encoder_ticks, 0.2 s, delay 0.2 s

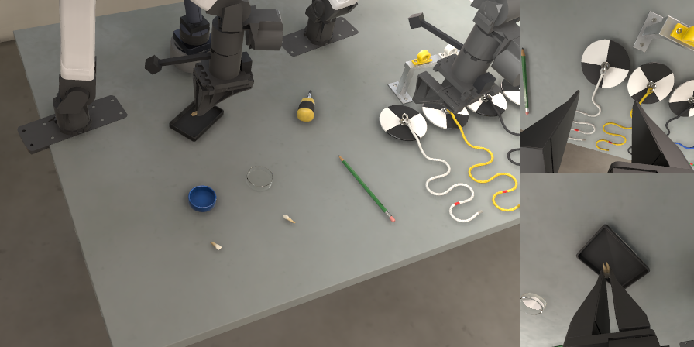R joints 65 6 117 58 92 -14, 176 -89 43, 2 -2 -100, -98 19 -3, 8. L joints 0 28 72 83 88 0, 398 295 115, -5 -3 -100, -2 100 -3, 75. Camera 897 -545 911, -47 42 -77, 55 83 11
2787,2114,3377,2707,3091,1890,8,2045,2362,2869,2993,3049,2054,75

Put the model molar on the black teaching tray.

2801,2123,3391,2684,3092,1904,0,2045,2362,2869,2993,3049,2054,75
